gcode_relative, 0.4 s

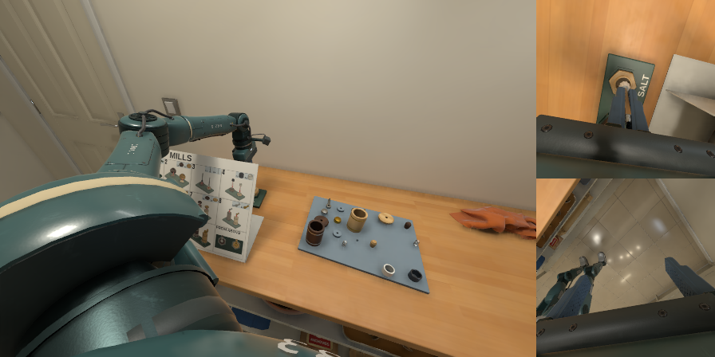R 390 -546 1254, 0 0 -100, 0 -100 0, 110. L 462 560 996, 8 -15 -99, -86 -51 1, 5. Base. Head 47 37. Camera 89 63 1442, 55 58 -60, 73 -68 0

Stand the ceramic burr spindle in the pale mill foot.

T2 G91 G1 X0.1 Y1.7 Z-23.9 A0.7 B0.0 C-0.5 S0.0
